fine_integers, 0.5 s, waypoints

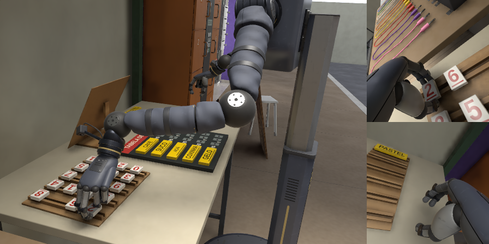R 460 -298 979, 11 21 -97, 99 -9 10, 43, tips 15 18 125, 24 75 126, 6 76 125, -10 40 66, -22 39 59. L 313 668 878, 0 0 -100, 13 -99 0, 34, tips 15 -22 124, 23 -71 125, 7 -71 125, -10 -40 63, -21 -39 58. Base. Camera -164 1169 1344, 41 -86 -32, -89 -44 6
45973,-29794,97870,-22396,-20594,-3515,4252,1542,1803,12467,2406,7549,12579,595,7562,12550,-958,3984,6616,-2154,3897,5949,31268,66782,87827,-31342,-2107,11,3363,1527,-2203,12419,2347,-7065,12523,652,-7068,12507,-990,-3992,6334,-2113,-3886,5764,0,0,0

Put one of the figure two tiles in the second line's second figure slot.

45960,-29798,97875,-22396,-20594,-3517,4272,1527,1802,12462,2401,7473,12581,597,7580,12541,-958,3987,6630,-2139,3897,5953,31734,63226,92664,-31394,-745,-4,1893,1616,-3482,12156,2282,-6487,12415,636,-6535,12361,-978,-4036,5829,-1999,-3986,5425,19,0,1
